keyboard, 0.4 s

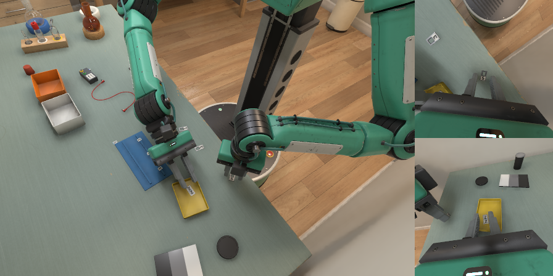R 4 590 266, 48 57 -67, -82 0 -58, 21. L 131 608 300, 0 100 1, 97 0 -26, 30. Camera 631, 8 82 56, 100 -9 0

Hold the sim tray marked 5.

L> f3 w1 x25
